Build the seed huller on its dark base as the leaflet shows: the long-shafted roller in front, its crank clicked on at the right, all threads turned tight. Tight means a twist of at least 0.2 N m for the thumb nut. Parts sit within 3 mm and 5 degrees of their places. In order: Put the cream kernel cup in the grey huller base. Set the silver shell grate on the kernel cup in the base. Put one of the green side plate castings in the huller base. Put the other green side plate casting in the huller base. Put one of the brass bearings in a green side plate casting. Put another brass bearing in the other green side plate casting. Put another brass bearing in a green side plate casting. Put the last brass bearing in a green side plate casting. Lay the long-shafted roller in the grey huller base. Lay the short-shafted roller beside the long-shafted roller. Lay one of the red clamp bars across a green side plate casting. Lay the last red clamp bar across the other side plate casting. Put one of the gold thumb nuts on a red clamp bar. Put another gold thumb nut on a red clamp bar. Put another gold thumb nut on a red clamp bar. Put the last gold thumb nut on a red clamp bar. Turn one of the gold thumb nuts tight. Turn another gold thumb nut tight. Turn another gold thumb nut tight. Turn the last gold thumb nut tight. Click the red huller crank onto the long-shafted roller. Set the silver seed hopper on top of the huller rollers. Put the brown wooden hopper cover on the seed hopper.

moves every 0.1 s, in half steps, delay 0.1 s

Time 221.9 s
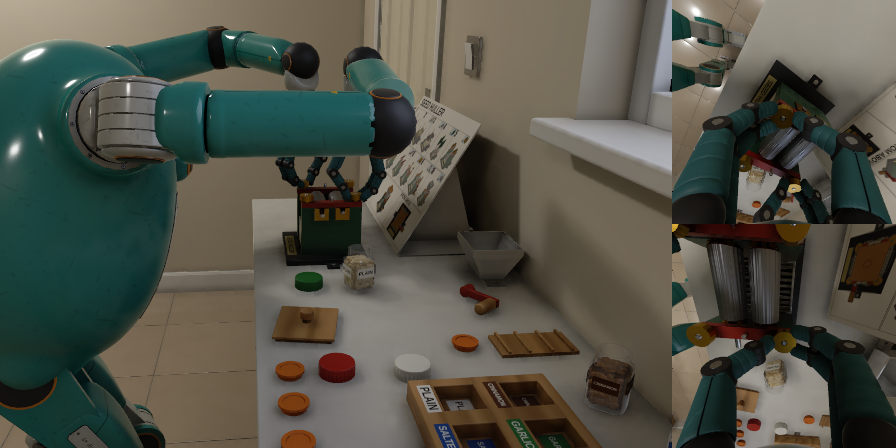C519 R509585550497600501600503503015t500482645i512515646m488514645e516540476 L483586572501600498589500546014t500517644i512486645m488486645e433525630

R500498502498620502500m500491496 L500498500502618496500e498504502
R502498500498620502500i500488495 L500498500504620496500t500480491i500513495m500514494
R502498500496618502500e500490500 L500498500504620496500t500481491i500512495
R502498500496620502500 L500498502502620498500t500481492i500512496m500513495
R502498500496620502500 L500498502502618498500
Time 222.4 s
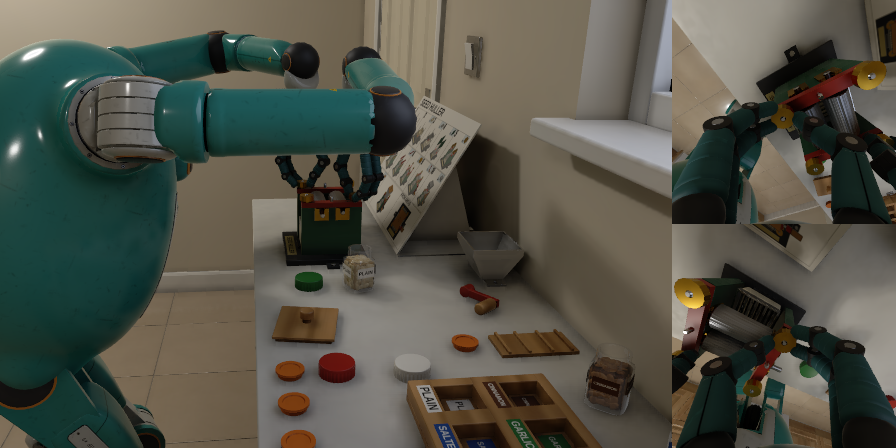C519 R509585550497600502546503411015t500482645i512515646m488514645e516539476 L483586572501600497581497441015t500518645i512486645m488486645e433527630

R502498500498620502500 L500498502502618496500i500511496
R500498500498620502500 L500498502502620496500
R500498500496620502500 L500498502502620496500t500483492i500510496m500512495e498502502
R500498500496618502500 L500498502502618496500t500483493i500509497m500511496
R500498498496620502500 L502498502504620496500t500484493m500510496
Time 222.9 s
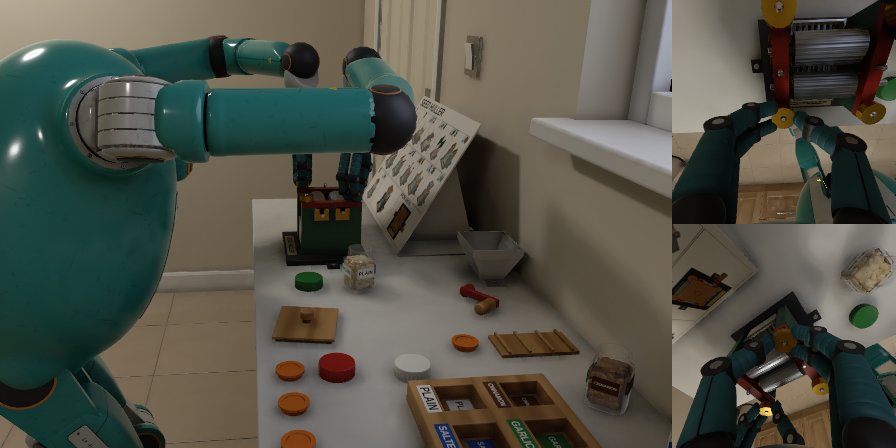C519 R509585551497600502441500419015t500482645i512516646m488514645e516538476 L483586572501600497483498402015t500518645i512486645m488486645e433529630

R500498498496620502500 L502498502504620496500i500508497
R500498500496620502500t500519491i500486495m500489496 L502498502502618496500
R500498500498620502500 L502498502502620498500t500484493e500504500
R498498500498620502500 L502498502502620498500
R498498500496618502500 L502498500502618496500
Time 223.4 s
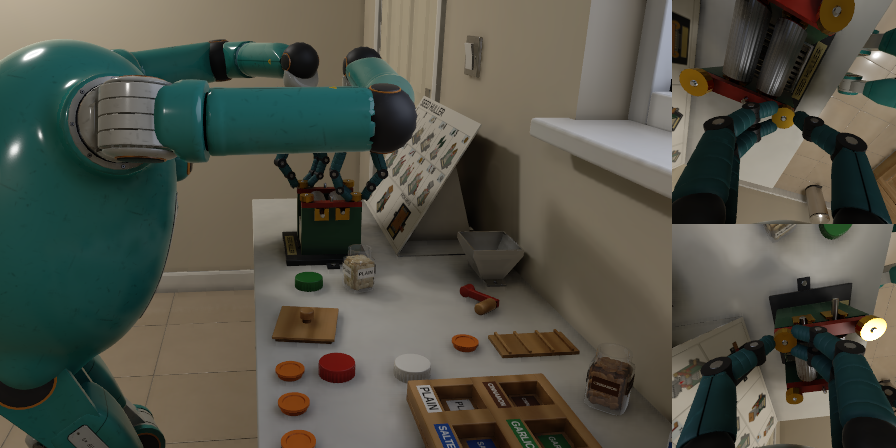C519 R509586550497600502402497518015t500483644i512516646m488514645e516538475 L483586572501600498404501472015t500518645i512486645m488486645e433531630

R498498500496620504500 L502498500502620496500
R498498500498618502500 L502498500504620496500e502500498
R498498500498610502500t500514494i500489496m500492497 L502498500504610496500t500488496i500506498m500507498
R498498502498568502500t500505498i500496499m500497499 L502498500502568498500t500496498i500502499m500502499
R498498502500516500500t500499500i500501500m500501500 L502498500500516500500t500501500i500499500m500499500
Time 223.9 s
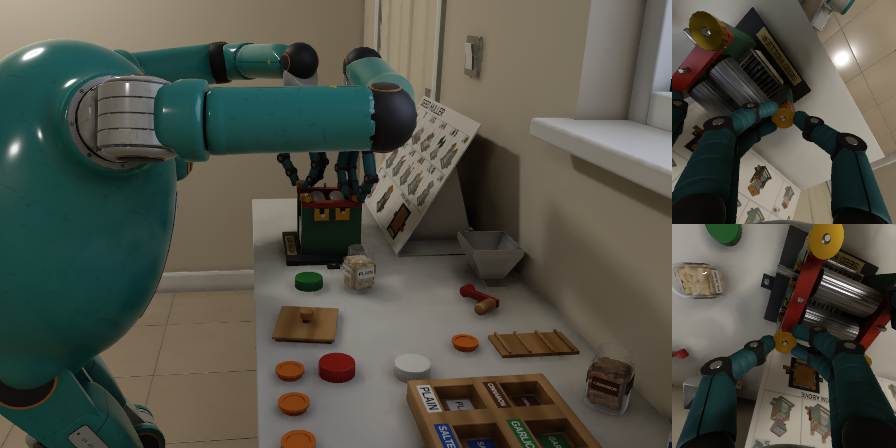C519 R509586550497600502458497591016t500482645i512516646m488514645e516538475 L483586572502600498422503563016t500519645i512485645m488485646e433533630

R498498500502454500500t500498500i500502500m500502500 L502498500498452502500t500502500i500498500m500498500
R500498500502406500500t500498500i500503500m500503500 L500498500496404502500t500503500i500497500m500497500
R500500500502386498500 L500500500498386502500
R500500500504380498500m500502500 L500502500498382502500
R500500500504380498500 L500500500496382502500e498488500
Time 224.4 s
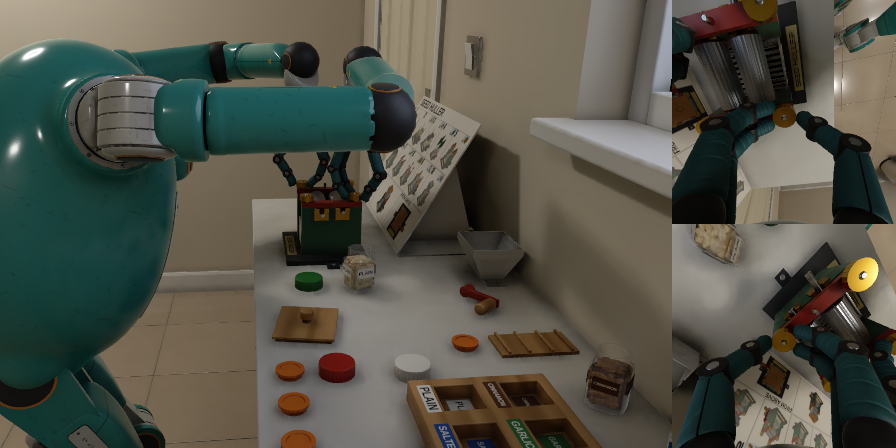C519 R509585550497600502406496535022t500478645i512519646m488517645e516538476 L483586572502600498401502489023t500523645i512482645m488482646e433532630

R500500500504380498500 L500500500496380502500i500499500m500499500
R500500500504382498500i500502500m500502501 L500500500498380504500i500498500m500498500
R500500500504382498500t500499500m500503501 L500500500496380504500
R500500500504382498500i500502500 L500498500496382502500
R500500500504380498500 L498500500498382502500i500498501m500498500
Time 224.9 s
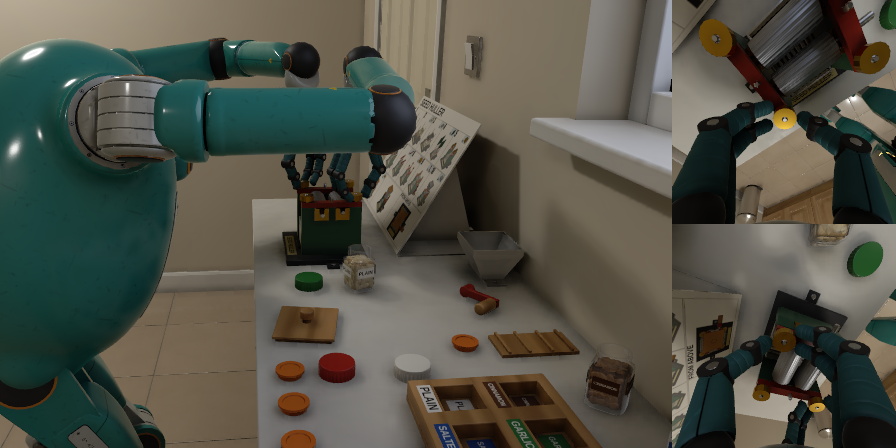C519 R509585551496600502428499431025t500478645i512521646m488520646e516539476 L483586572502600497466498406025t500523645i512480646m488480646e433530630

R500500500504382498500 L498500500498382502500e500486498
R500500500504382498500m500501500 L500500500498382502500m500499501
R500500500504380498500i500501500 L502500500496380502500
R500500500504380498500 L500500498496380504500i500499500
R500500500504380498500m500501500 L500500500498380504500
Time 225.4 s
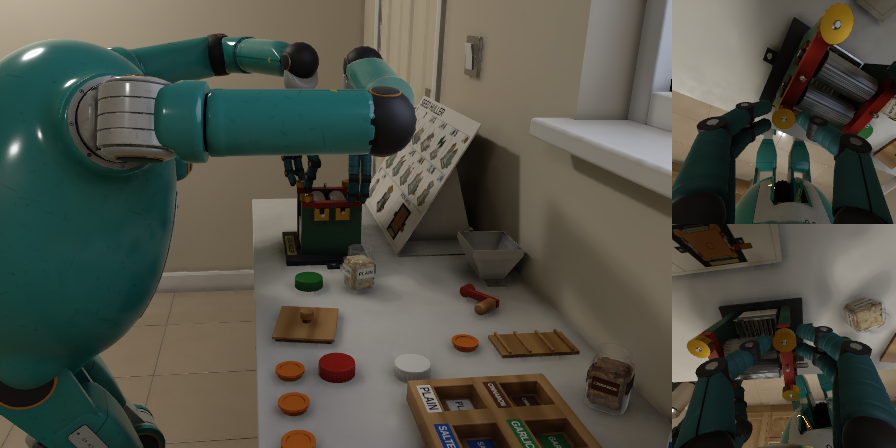C519 R509585551496600502530503405027t500477645i512522646m488521646e515539476 L483586572502600497570497428027t500523645i512479646m488478647e433528630

R500500500504382498500 L500500500498382502500e500486498
R500500500504382498500 L500500500498382502500
R500498500504382498500 L500498500496382502500
R500498500504380498500 L500500500496380502500
R500500500504380498500 L500500500496380504500
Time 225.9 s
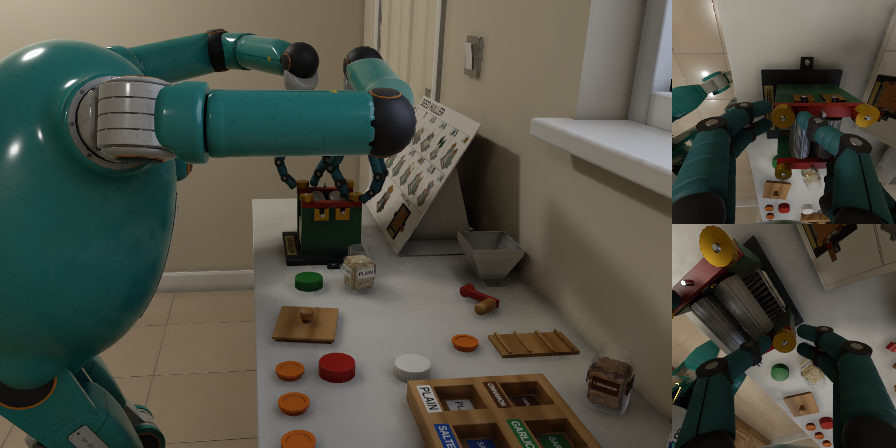C519 R509585551496600502599504485027t500477645i512522646m488522646e516540476 L483586572502600497595499530027t500523645i512478646m488478647e432525630

R500500500504382498500 L500498500496382504500e500484496
R500500500504380498500 L500498500498382502500
R500500500504380498500 L500500500498382502500
R500502500504382498500 L500502500496380504500
R502500500504382498500 L500500500496380504500
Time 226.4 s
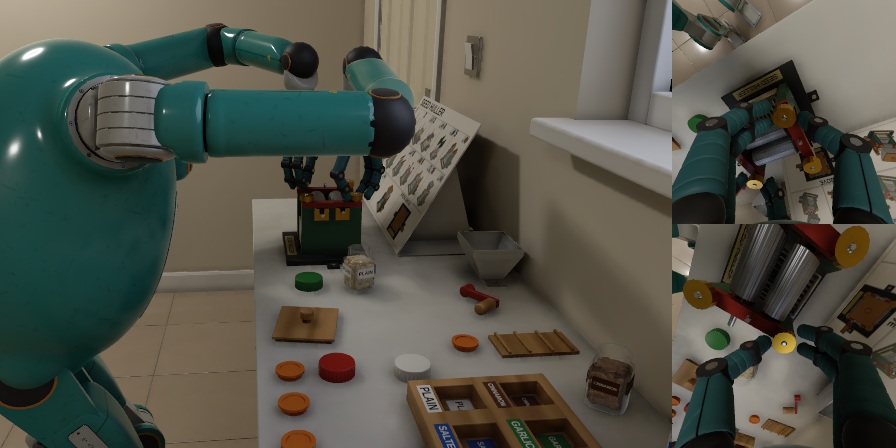C519 R509585551497600502557500582027t500477645i512522646m488522646e515540476 L483586572502600497515502599027t500523645i512478646m488478647e432522629

R502500500504390498500 L500500500498390502500
R500500500502430498500 L500500500500430500500
R500498500500474500500 L500500500500474500500e500490498
hold
R500500500
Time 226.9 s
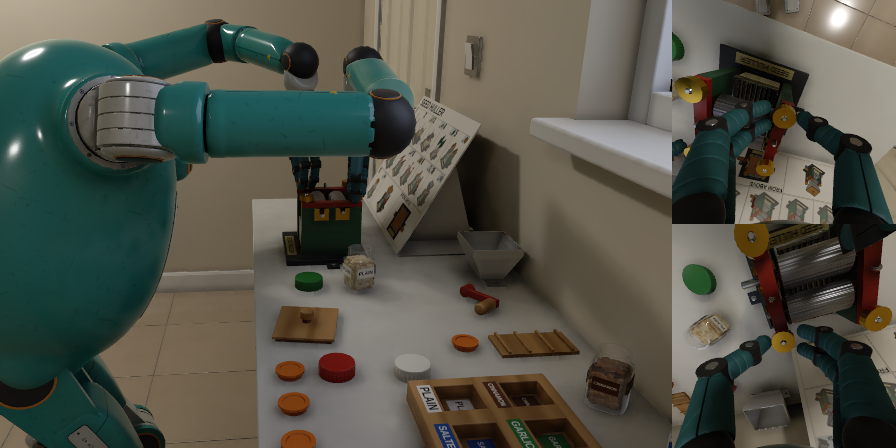C519 R509585551496600502507498600027t500477645i512522646m488522646e516540476 L483586572502600498462503592027t500523645i512478646m488478647e432520629

Rt500499500 Li500501500
Rt500503500i500498500m500497500
R498502498t500502500i500497500 Lt500496500i500504500m500505500
Rt500504500i500496500m500496500 Li500505500m500506500
R500502500t500504500i500496500m500496500 Lt500496500
Rt500503499m500497499 Lt500498499i500501499m500502499
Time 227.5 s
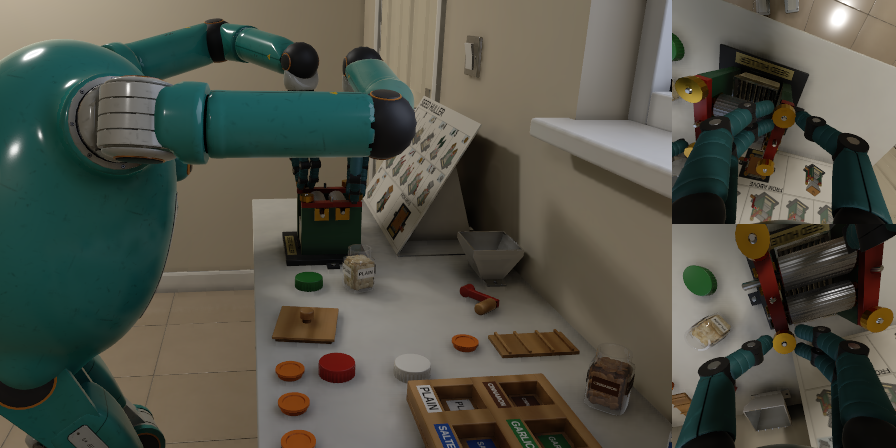C519 R509586550497600502508498600020t500480645i512518646m488518646e516540476 L483586572502600498462503593020t500520645i512482646m488483647e432520629

Rt500513495i500490497m500490497 Lt500490496i500506498m500507497
Rt500522489i500484493m500483493 Lt500484493i500510496m500511495
R500500500500508500500t500523489i500484493m500483493 L500500500500508500500t500481492i500513495m500512495
R500498502500550500500t500523489m500483493 L500500500500550500500t500481491i500512495m500512495
R500498502498594500500t500522490i500486495 L500498498502594498500t500480491i500514495m500514495
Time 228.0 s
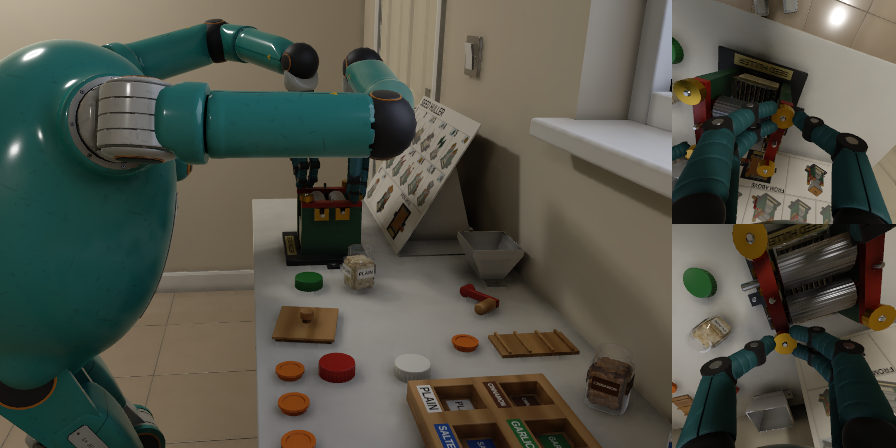C519 R509586550497600502523499597014t500483644i512514645m488515645e516540476 L483586573502600498477503597014t500517644i512485645m488486645e432521629

R500498502496614502500i500487495m500484494 L500498498502614496500
R502498502496618502500t500521491 L500498498502618498500t500481492
R502498500496620502500t500520491m500485494 L500498498504620498500i500513495m500513495
R502498500498620502500i500488495e500492498 L500500498504620496500t500482492i500512495m500512495e500504500
R502498500496620502500t500519492i500489496m500487495 L500500500502618496500t500483493i500511496
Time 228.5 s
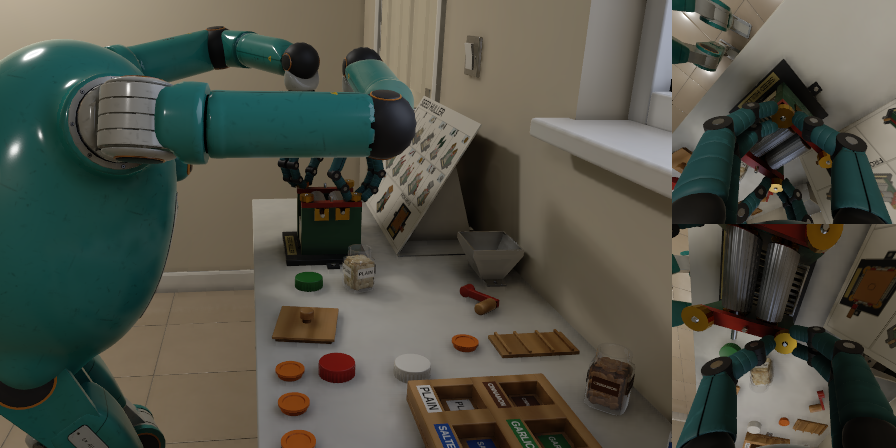C519 R509586551496600502597503525014t500483644i512513645m488515645e516540476 L483586572502600497576500565014t500517644i512485645m488487645e432524630

R502498500496620502500t500518492i500490496 L500498500504620498500t500484493i500510496m500511496
R502498500496620502500t500517493m500488496 L500498500504620498500t500484494m500510496
R500498498496620502500i500491497 L500498500504618496500t500485494i500509497
R500498498496620502500t500516493m500489496 L500500500502620496500
R500498498496618502500i500492497 L500500502502618498500t500486494m500509497e498502502
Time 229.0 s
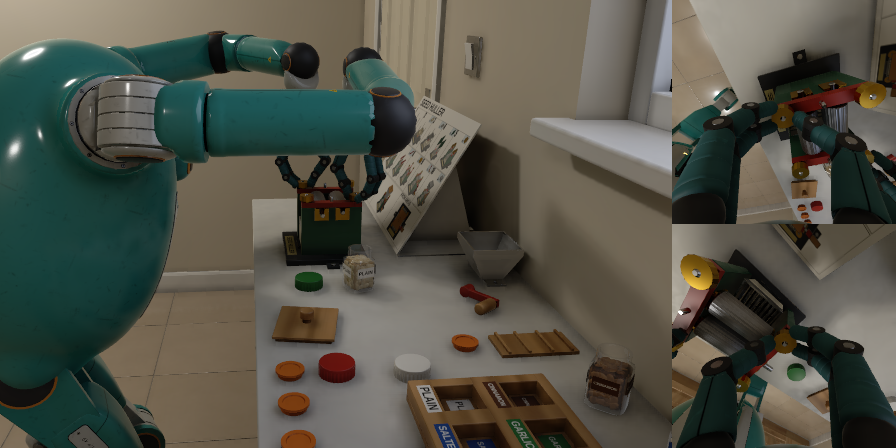C519 R509586551497600502565504424014t500483645i512514645m488515646e515539476 L483586572502600497592497461014t500517645i512485645m488486645e433527630

R500498498496620502500t500515494m500490496 L500498502504620498500i500508497m500508497
R500498498496620502500t500514494i500493497 L500498502504620496500t500487495
R498498498496620502500m500491497 L500500502502620496500i500507498
R498498498496618502500i500494498 L500500502502618496500t500488495
R498498498496618502500 L500498502502618496500m500507498
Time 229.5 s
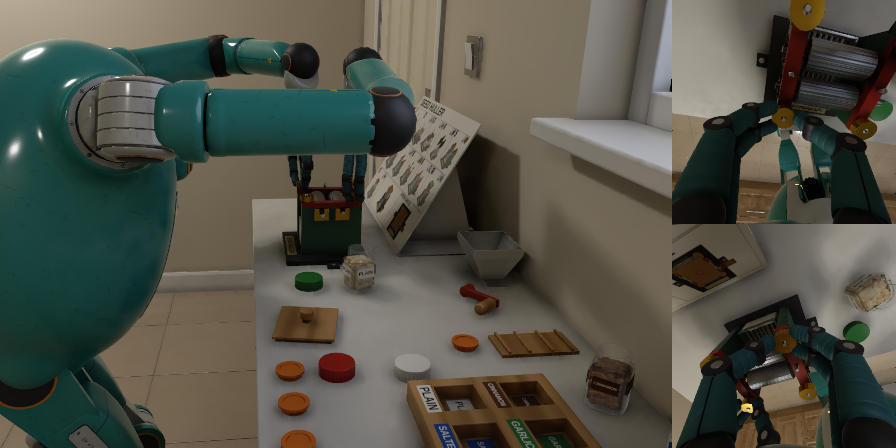C519 R509586551497600502460501408014t500483645i512514645m488515646e515539476 L483586572501600497505497400015t500518645i512485645m488486645e433529630

R498498498496620502500 L500498502504620496500
R498498498496618502500t500513495 L502500502504618496500i500506498m500506498e500502500
R498498500496618502500 L502500502502618498500t500489496
R496498500496620502500 L502498502502620498500m500505498
R496500500498612502500t500510496i500496498m500493497e502492498 L502500500502612496500t500492497i500505498m500503499
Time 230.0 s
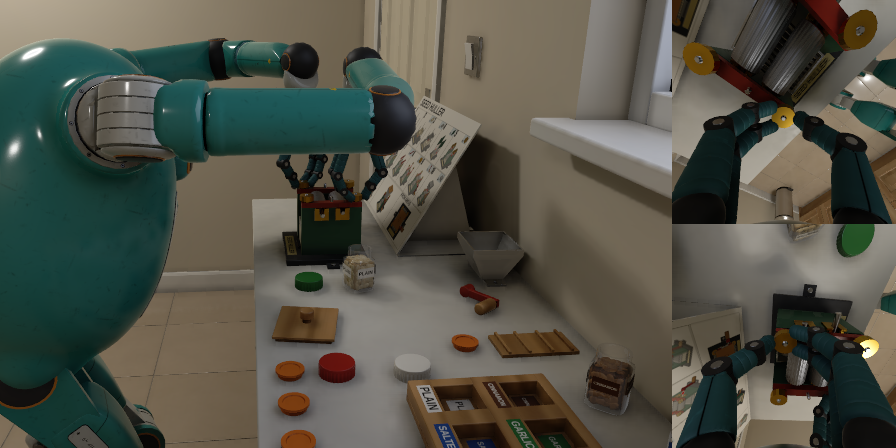C519 R509586550497600502400497495015t500482645i512513645m488516646e515539476 L482586573501600498413500451015t500519645i512484646m488488645e433531630

R496500502500568502500t500504499i500499500m500497499 L504498498500570496500t500497499i500503499m500501500
R497498506502522502500t500499500i500502501m500499500 L503498494500524498500t500501500i500501500m500496501
R499498506502488502500t500498500i500505501m500501500 L503498492500488500500t500503500i500500499m500494501
R499498506502470500500t500497500i500506501m500502500 L502500496498470500500t500503499i500499499m500495500
R498500504500462500500t500497500i500504500m500503500 L500500500498462500500t500503500i500497500m500496500
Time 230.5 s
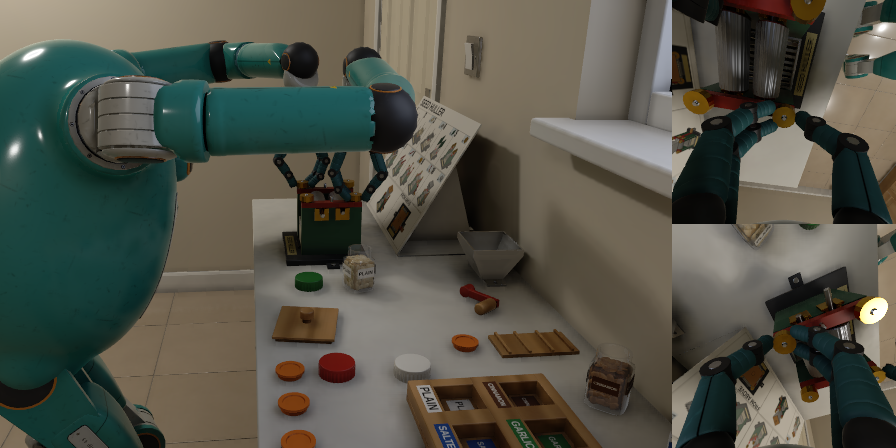C519 R509586550497600502401496514020t500479645i512516646m488518646e516538475 L483586572502600498405501468021t500521645i512483646m488485646e433532630

R498500502500460500500 L500500500498460502500e500490498
R500500500502460500500t500499499 L500500500500460502500
R500500500502454498500i500502500m500501500 L500500500500456500500i500498500m500496500
R500502498502428498500t500499500i500503500m500502500 L500500498498430502500i500498500
R500500500502400498500 L500500500496400502500m500496501
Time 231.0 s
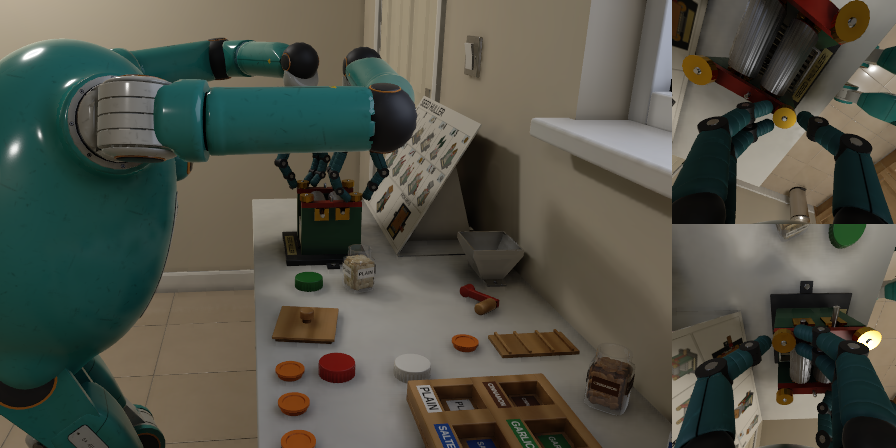C519 R509586550497600502409498458026t500477645i512520646m488521647e516538475 L483586572502600497437499422027t500523645i512479646m488479646e433530630

R500500500504388498500i500502501 L500500500498386502500
R500500500504390498500t500503501i500497501m500496500 L500500500498390502500t500496500i500503501m500502501
R500500500502432500500m500495500 L500500500498432502500m500504500
R500500500500476500500t500504500i500495500m500495500 Lt500495500i500504500m500505500
Rt500505500i500495500m500495500 L500500500500496500500t500498500i500505500m500505500
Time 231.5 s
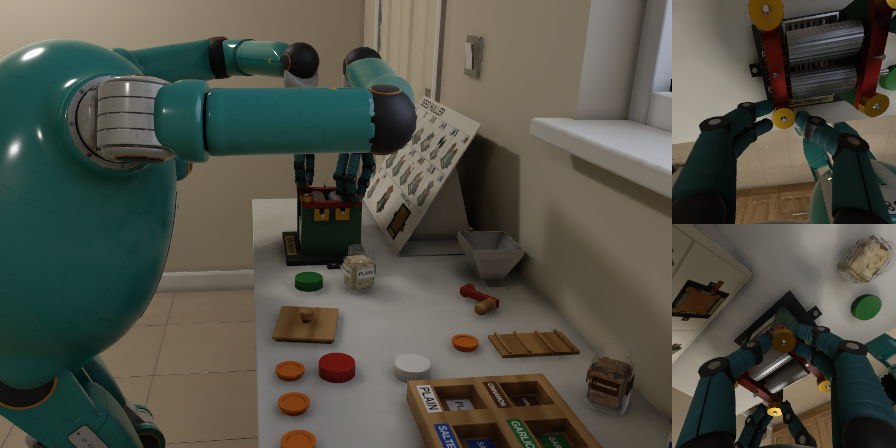C519 R509586550497600502452500412021t500479646i512518647m488518647e516538476 L483586572502600497495497400021t500520646i512481647m488481647e433530630

Rt500503500i500495500m500495500 Lt500501500i500505500m500505500
Rt500500499i500495500m500495500 Li500505500m500505500
Rt500502500i500499500m500499500 Li500505500m500500499
Rt500514495i500491496m500492496 L500500500t500499499i500501499m500502499
Rt500525489i500483492m500484492 Lt500487495i500509496m500510496
Rt500532482i500476488m500477489 Lt500478491i500516493m500517494
R500498500500506500500t500531483 L500498500500506500500t500481492i500515494m500515494
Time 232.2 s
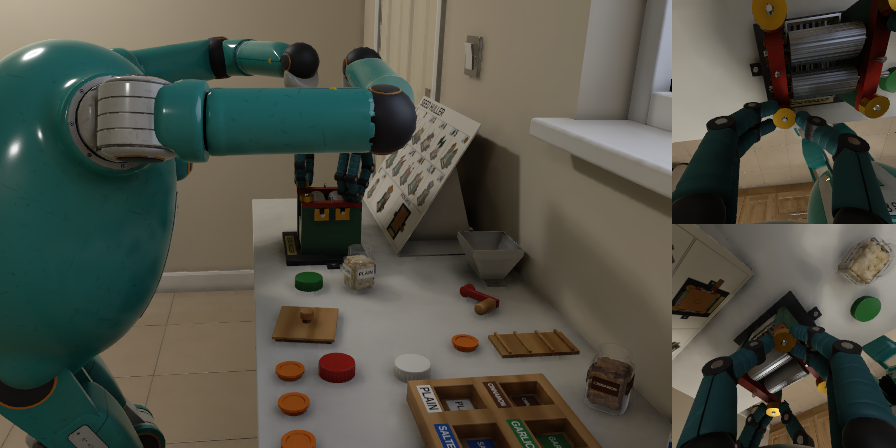C519 R509586551497600502452500412014t500482645i512514646m488513646e516538476 L483586572502600497496498400016t500519645i512487646m488485646e433530630

R500498498500530500500 L500498500500530500500t500479491i500516493m500516493
R500498498498556500500 L500498500502558498500t500476489i500518492m500518492
R500498498498570502500 L500498500502570498500t500473487i500520491m500520491e500496500
R498498500498572502500 L500498500502570498500t500470484i500522489m500523489
R498498500498556502500 L498498500502554498500
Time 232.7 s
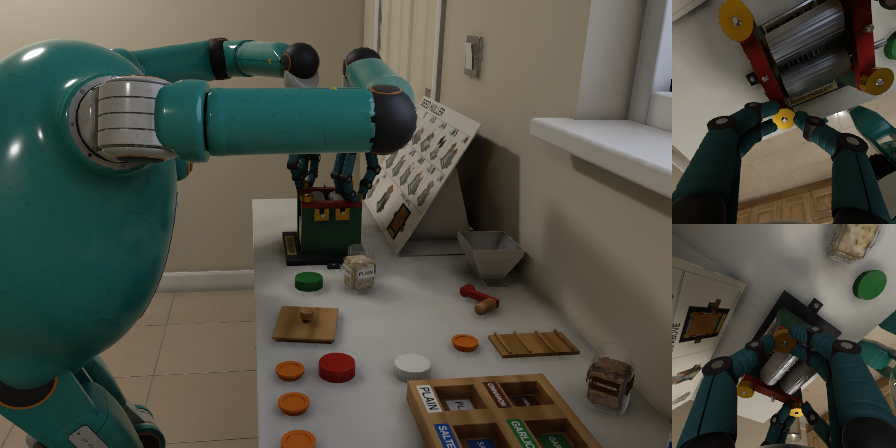C519 R509586550497600502417498444013t500483645i512513646m488514646e516538475 L483586572502600497451499413013t500518645i512491645m488486646e433530630

R498498500498538500500 L494500503502536500500i500517492
R498500500500498500500m500476489 L498500500500498500500i500514493m500525488
hold
hold
hold
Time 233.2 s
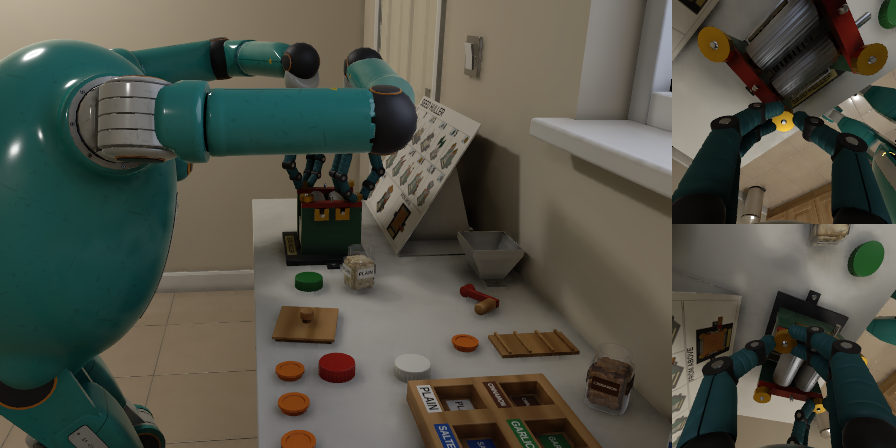C519 R509586550496600502414498450013t500483645i512513646m488514646e516539475 L484586572502600498444500417012t500518644i512492644m488485646e434530630

hold
Rt500527486i500480491m500478490 Lt500474487i500513494m500523489
R498498502500502500500t500513495i500491497m500490496 L498500502500502500500t500488495i500506498m500511496
Rt500499500i500501500m500501500 Lt500501500i500499500m500500501
R498496500t500498500i500501500m500502500 L498496502t500502500i500498500m500499500
R498482500t500497500i500503500m500502500 L496480502t500502500i500498500m500497500
R502470500500498500500t500497500i500504500m500503500 L495462507t500503499i500497499m500496499
R513474487500488498500t500492500i500511500m500510500 L484452525500494500500t500508500i500487500m500491499
R529494469500474498500t500497500i500506500m500505500 L470452549500486502500t500505500i500487501m500492500
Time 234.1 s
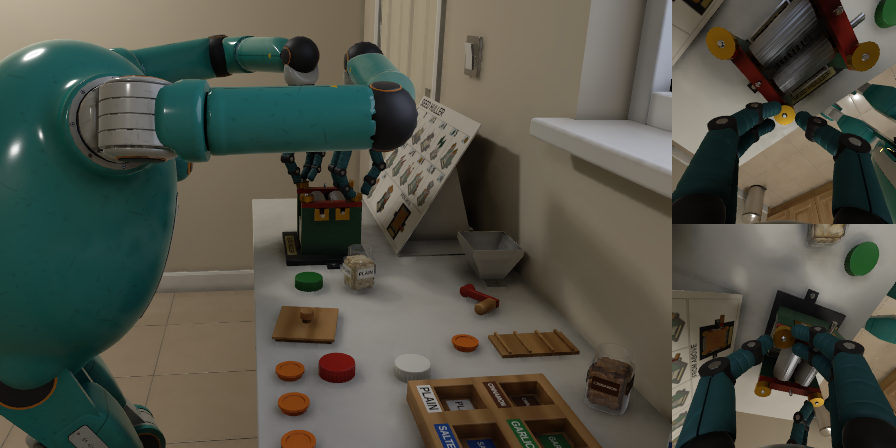C519 R509582550497600502414498448022t500478645i512517647m488518647e516536475 L483580573503600498444500417020t500522644i512488645m488481646e431527631

R552516447500456498500t500491500i500512500m500511500 L458444574500482502500t500503501i500489502
R570530430500438498500t500485500i500516500m500517500 L450438589500478504500
R581538419502428498500t500477500i500523500m500524500 L444438595502476504500i500497501e409466542
R583540418502426498500t500474500i500526500m500527500 L446442591502476504500e414466532
R583540418500424498500t500480500i500521500m500521500 L460456570502482504500
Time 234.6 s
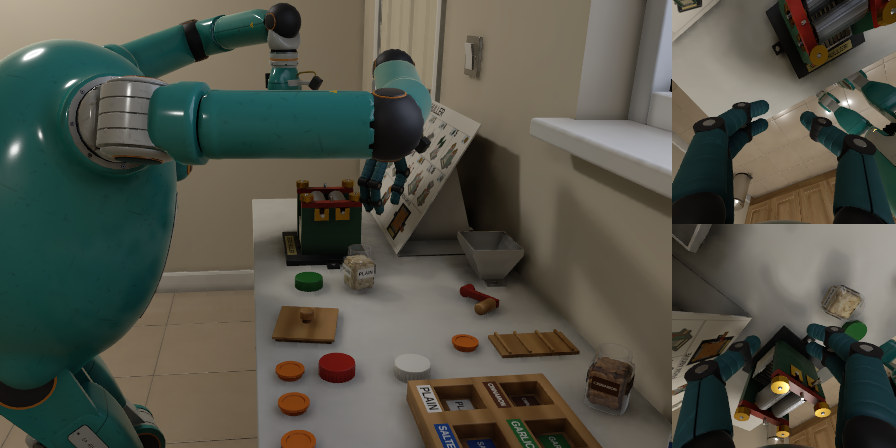C519 R526588533497600502450500413067t500457646i512541647m488541647e516539457 L470565595501600499461500408035t500527645i512475647m488474646e410518642

R585542418500422496500 L474470548500488502500i500499500
R581540421500424496500i500506499m500505499 L488484523
R581542419500424498500
R579540421500426498500 L500500500502500502500
R572538425500432498500
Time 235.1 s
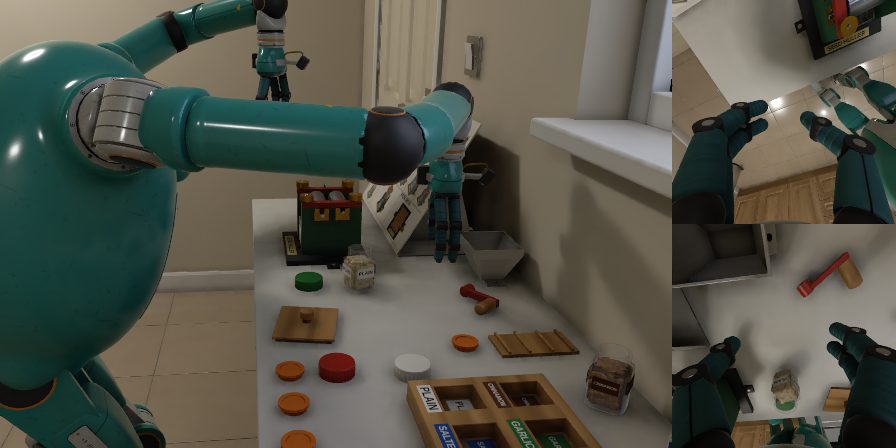C519 R549599511499600501519501402099t500441646i512558647m488557647e514543444 L465559604500600499468499405035t500527645i512474647m488474646e404517644

R553528443500446498500
R535518463500464498500 L500502500
R517508482500482498500
hold
L500500500
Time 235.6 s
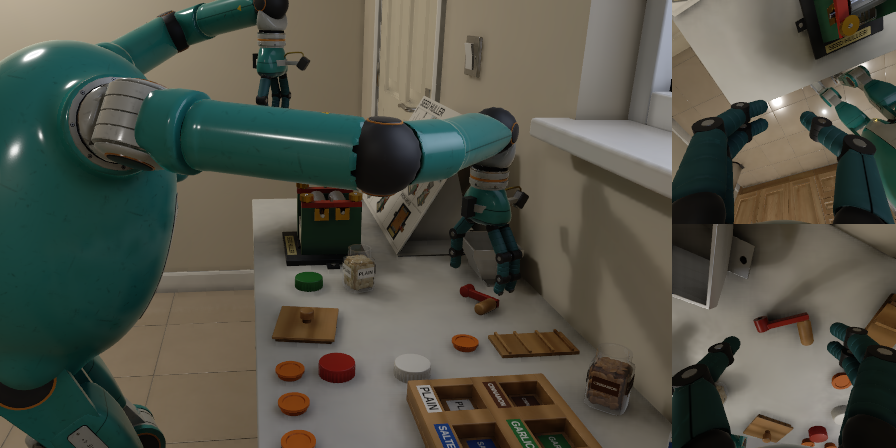C519 R559605500499600501552501415099t500441646i512558646m488558647e513544442 L465559604499600500469500405035t500527645i512474647m488474646e404517643

hold
R500502500
R502512502498498500500
R502526504
R500538504500498500500
R500544502t500505500i500495500m500496500
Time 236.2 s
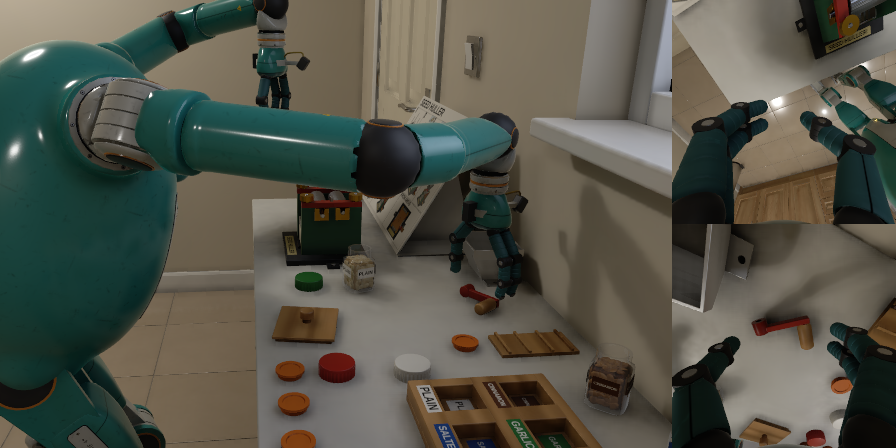C519 R560608501500600500553500415099t500441646i512558646m488558647e513546443 L465559604499600500468500405035t500527645i512474647m488474646e404517643

R500538500t500506500i500496501
R500528500t500515500i500489501m500489501
R500514500500500500500t500505500i500493500m500494500
Rt500506500i500489500m500488500
Rt500505500i500489500m500489500
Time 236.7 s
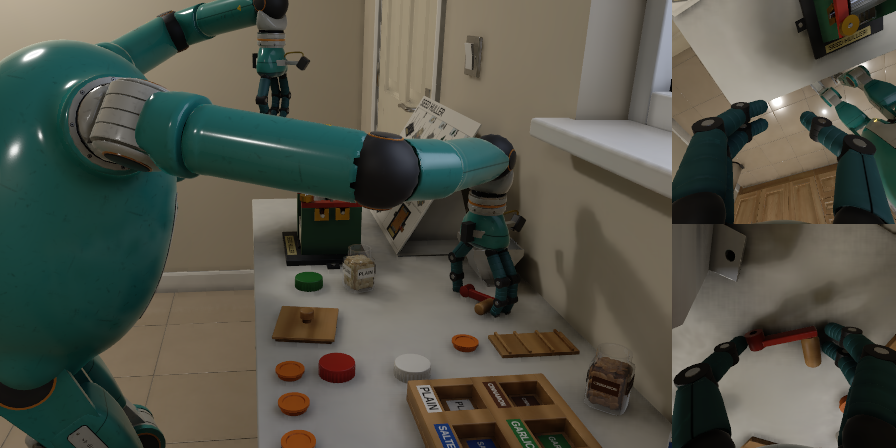C519 R560615501500600500553500415082t500451646i512550647m488550647e513549443 L465559604500600500468500405035t500527645i512474647m488474646e404517643

Rt500506500i500488500m500488500
Rt500495500i500488500m500501500
Rt500499500i500497500m500498500
Rt500515499i500493500m500487500
Rt500532495i500480497m500476497
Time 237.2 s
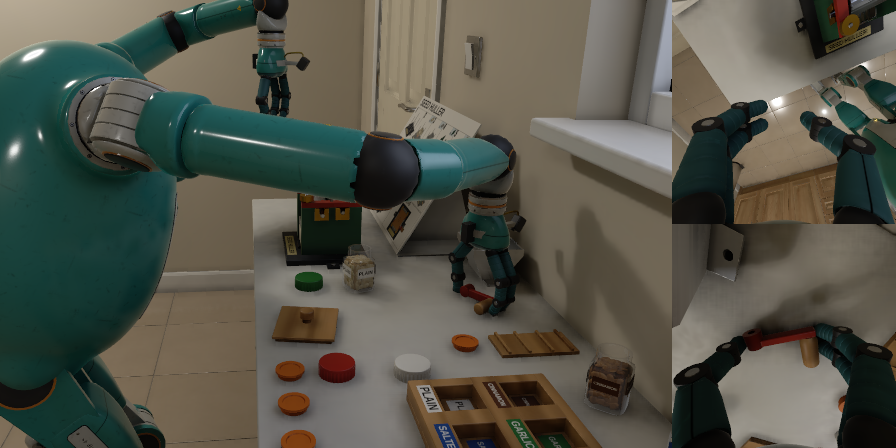C519 R560615501500600500553500415077t500450646i512541646m488546647e513549443 L465559604499600500468500405035t500527645i512474647m488474646e404517643

Rt500538492i500472495m500469495
Ri500472494m500468494
Rt500536491i500469493m500466493
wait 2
R498502502
R498484502
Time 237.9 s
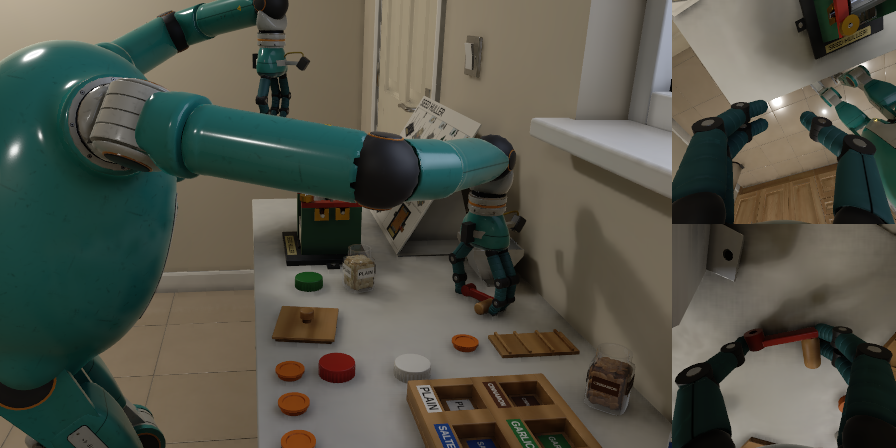C519 R560615501500600500553500415070t500455645i512540646m488545646e513549443 L465559604499600500468500405035t500527645i512474647m488474646e404517643

R498460502
R500434500502494500500
R496424500500488502500
R483436508500480502500
R463456517500474500500
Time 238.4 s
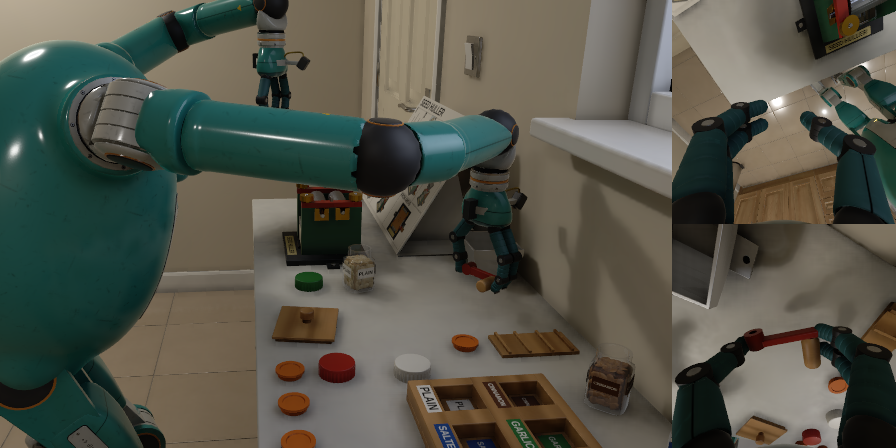C519 R559601501499600500558501419070t500455645i512540646m488545646e513542442 L465559604499600500468500405035t500527645i512474647m488474646e404517643

R435472532500464500500
R412478544500456500500
R398484549500452500500
R392486552500452502500e503490510
R390490552500452502500
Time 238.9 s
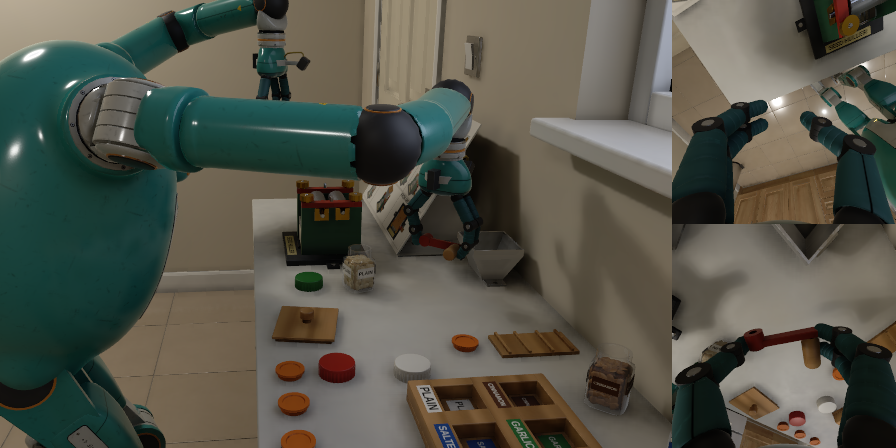C519 R537594511500600500584500447070t500455645i512540646m488545646e513539441 L465559604499600500468500405035t500527645i512474647m488474646e404517643

R392492552500454502500
R392494554500454502500
R396492553500456502500
R414496552500464502500
R436500550500474500500
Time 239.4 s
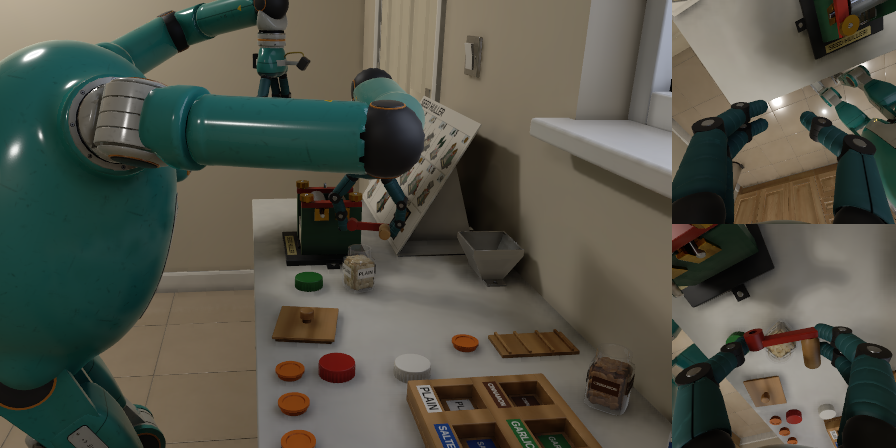C519 R509592525500600500599500486070t500455645i512540646m488545646e516541453 L465559604499600500468500405035t500527645i512474647m488474646e404517643

R462506546500486500500
R483510538
R496506522500500502500
hold
hold
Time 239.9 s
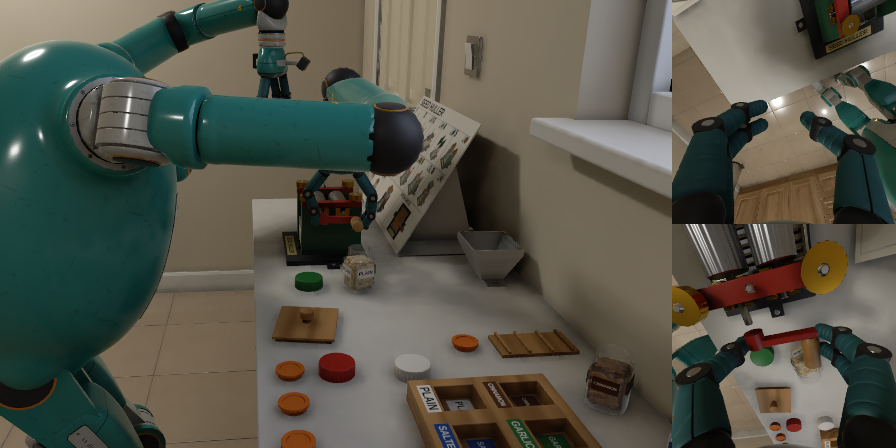C519 R502593535499600500600501495070t500455645i512540646m488545646e516542462 L465559604499600500468500405035t500527645i512474647m488474646e404517643

hold
hold
R500500502
R500502504506496499500
R501502508512494501500
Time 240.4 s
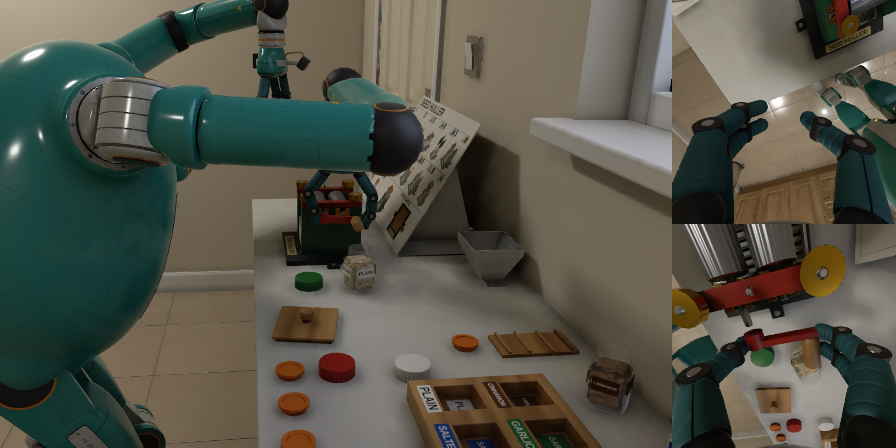C519 R502594535499600502600501496070t500455645i512540646m488545646e516543461 L465559604499600500468500405035t500527645i512474647m488474646e404517643

R501500508510496501500
R499500508
R499500508
R499500508
R499500510
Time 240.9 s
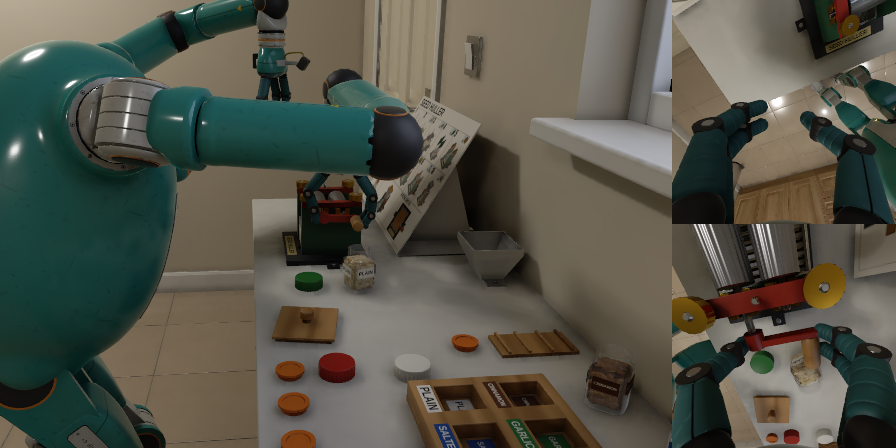C519 R501594538499600506600502498070t500455645i512540646m488545646e516544461 L465559604499600500468500405035t500527645i512474647m488474646e404517643

R499500512
R499500512
R499500508
hold
hold
